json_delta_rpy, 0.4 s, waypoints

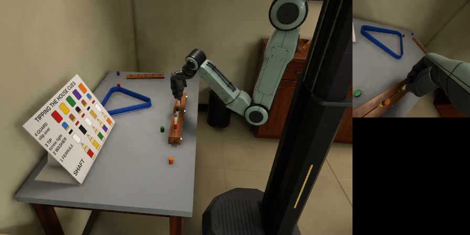R 460 -188 140, 1 0 -100, 50 -87 0, 1, tips 19 42 149, 29 57 147, 9 67 151, -13 51 68. Base. Camera 390 950 767, 6 -83 -55, -100 -7 1

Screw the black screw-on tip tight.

{"arm": {"position": {"x": 0.6, "y": 0.2, "z": 0.4}, "rotation": {"roll": 0.0, "pitch": 0.0, "yaw": 8.3}, "grip": 0.03, "thumb": {"thumb_x": 0.6, "thumb_y": -0.6, "thumb_z": -0.4}, "index": {"index_x": -0.1, "index_y": 2.1, "index_z": -0.2}, "middle": {"middle_x": -0.3, "middle_y": 1.5, "middle_z": -0.3}, "ring": {"ring_x": 0.0, "ring_y": -0.5, "ring_z": 0.2}}}
